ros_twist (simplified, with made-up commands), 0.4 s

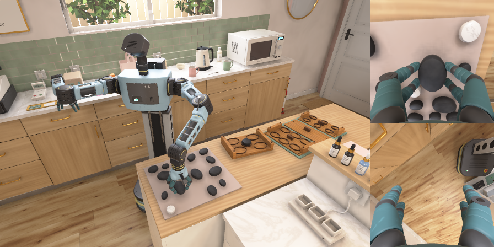R 79 -592 181, 0 0 -100, 0 100 0, 112, tips 19 -66 131, 19 66 131, -19 66 131, -19 -66 131. L 580 298 58, 0 0 -100, 50 -86 0, 43, tips 19 30 131, 19 -30 131, -19 -30 131, -19 31 131. Base. Camera 1317 476 916, -83 -15 -54, -15 99 -4

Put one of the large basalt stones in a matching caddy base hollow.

right_twist: {linear: {x: -0.001, y: 0.001, z: 0.001}, angular: {x: 0.00, y: 0.00, z: 0.00}}
right_gripper: {position: 0.112}
right_thumb: {thumb_x: 0.000, thumb_y: 0.000, thumb_z: 0.000}
right_index: {index_x: 0.000, index_y: 0.000, index_z: 0.000}
right_middle: {middle_x: 0.000, middle_y: 0.000, middle_z: 0.000}
right_ring: {ring_x: 0.000, ring_y: 0.000, ring_z: 0.000}
left_twist: {linear: {x: -0.173, y: 0.190, z: 0.030}, angular: {x: 0.00, y: 0.00, z: 0.61}}
left_gripper: {position: 0.029}
left_thumb: {thumb_x: 0.000, thumb_y: 0.000, thumb_z: 0.000}
left_index: {index_x: 0.000, index_y: 0.000, index_z: 0.000}
left_middle: {middle_x: 0.000, middle_y: 0.000, middle_z: 0.000}
left_ring: {ring_x: 0.000, ring_y: 0.000, ring_z: 0.000}
cmd_vel: {linear: {x: 0.000, y: 0.000}, angular: {z: 0.000}}
